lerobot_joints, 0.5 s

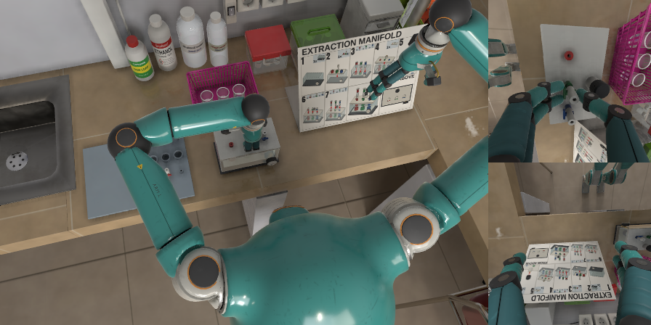R joints 133 94 -75 103 121 -115 -45, 386 -334 386, 0 1 -100, 0 100 1, 126, tips 0 -75 146, 12 74 147, -12 74 147. L joints 114 47 -78 112 -91 86 88, 448 34 155, 19 1 -98, 98 -4 19, 16, tips 0 17 146, 12 -16 146, -12 -16 147. Torso joints 435. Base. Camera -47 169 1156, 38 -10 -92, -23 -97 1
{"right_j1.pos": 132.9, "right_j2.pos": 93.9, "right_j3.pos": -74.9, "right_j4.pos": 102.7, "right_j5.pos": 121.3, "right_j6.pos": -115.0, "right_j7.pos": -44.6, "right_grip.pos": 100, "right_thumb_x.pos": 0.0, "right_thumb_y.pos": -74.9, "right_thumb_z.pos": 145.6, "right_index_x.pos": 11.5, "right_index_y.pos": 73.6, "right_index_z.pos": 146.7, "right_middle_x.pos": -11.5, "right_middle_y.pos": 73.6, "right_middle_z.pos": 146.7, "left_j1.pos": 113.9, "left_j2.pos": 47.3, "left_j3.pos": -78.3, "left_j4.pos": 112.0, "left_j5.pos": -90.7, "left_j6.pos": 85.5, "left_j7.pos": 87.5, "left_grip.pos": 13, "left_thumb_x.pos": 0.0, "left_thumb_y.pos": 16.9, "left_thumb_z.pos": 145.5, "left_index_x.pos": 11.5, "left_index_y.pos": -16.2, "left_index_z.pos": 146.3, "left_middle_x.pos": -11.5, "left_middle_y.pos": -15.9, "left_middle_z.pos": 146.8, "t1.pos": 434.6, "forward.pos": 0.0, "left.pos": 0.0, "turn_left.pos": 0.0}

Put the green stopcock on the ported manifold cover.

{"right_j1.pos": 132.9, "right_j2.pos": 93.9, "right_j3.pos": -74.9, "right_j4.pos": 102.8, "right_j5.pos": 121.3, "right_j6.pos": -115.0, "right_j7.pos": -44.6, "right_grip.pos": 100, "right_thumb_x.pos": 0.0, "right_thumb_y.pos": -74.9, "right_thumb_z.pos": 145.6, "right_index_x.pos": 11.5, "right_index_y.pos": 73.6, "right_index_z.pos": 146.8, "right_middle_x.pos": -11.5, "right_middle_y.pos": 73.6, "right_middle_z.pos": 146.8, "left_j1.pos": 113.3, "left_j2.pos": 47.1, "left_j3.pos": -78.7, "left_j4.pos": 112.3, "left_j5.pos": -91.9, "left_j6.pos": 85.0, "left_j7.pos": 87.3, "left_grip.pos": 1, "left_thumb_x.pos": 0.0, "left_thumb_y.pos": 10.2, "left_thumb_z.pos": 143.3, "left_index_x.pos": 11.5, "left_index_y.pos": -11.6, "left_index_z.pos": 145.2, "left_middle_x.pos": -11.5, "left_middle_y.pos": -11.1, "left_middle_z.pos": 145.4, "t1.pos": 434.6, "forward.pos": 0.0, "left.pos": 0.0, "turn_left.pos": 0.0}
